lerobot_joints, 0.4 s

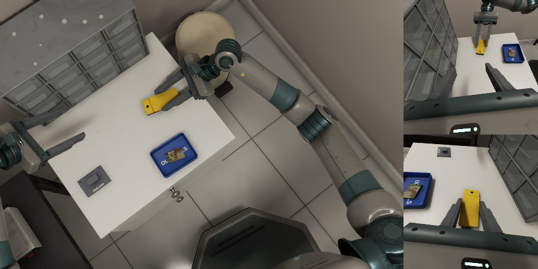R joints 47 15 -34 82 -104 79 -47, 695 26 26, 8 79 -61, 100 -10 1, 47. L joints 67 52 -49 81 -69 78 -52, 702 286 179, 20 -75 -64, -97 -25 0, 80. Torso joints 560. Base. Camera 308 101 1269, 18 -10 -98, -47 -88 0
{"right_j1.pos": 47.0, "right_j2.pos": 15.0, "right_j3.pos": -33.6, "right_j4.pos": 82.0, "right_j5.pos": -103.8, "right_j6.pos": 78.6, "right_j7.pos": -47.0, "right_grip.pos": 37, "left_j1.pos": 66.8, "left_j2.pos": 52.0, "left_j3.pos": -48.7, "left_j4.pos": 81.0, "left_j5.pos": -68.5, "left_j6.pos": 77.9, "left_j7.pos": -52.2, "left_grip.pos": 63, "t1.pos": 559.6, "forward.pos": 0.0, "left.pos": 0.0, "turn_left.pos": 0.0}

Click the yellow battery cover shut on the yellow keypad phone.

{"right_j1.pos": 47.2, "right_j2.pos": 14.9, "right_j3.pos": -34.3, "right_j4.pos": 81.6, "right_j5.pos": -104.5, "right_j6.pos": 79.0, "right_j7.pos": -46.5, "right_grip.pos": 29, "left_j1.pos": 67.0, "left_j2.pos": 51.7, "left_j3.pos": -48.8, "left_j4.pos": 80.5, "left_j5.pos": -68.6, "left_j6.pos": 78.1, "left_j7.pos": -52.4, "left_grip.pos": 63, "t1.pos": 558.2, "forward.pos": 0.0, "left.pos": -0.1, "turn_left.pos": 0.0}
